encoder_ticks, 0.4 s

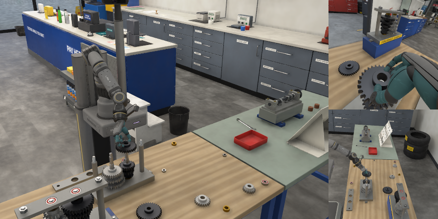R joints -113 -25 -122 114 -90 29 133, 550 -161 1018, 49 20 -85, 37 -93 0, 19, tips 14 17 91, 14 59 92, 5 38 53. Torso joints 575. Base. Camera 1614 -727 1733, -74 53 -41, 59 81 0
764,1762,657,3344,1027,2381,3564,19,14,17,91,14,59,92,5,38,53,575,0,0,2048

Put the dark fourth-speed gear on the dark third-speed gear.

743,1673,636,3365,841,2419,3707,4,15,35,84,18,41,83,5,38,53,576,0,0,2048
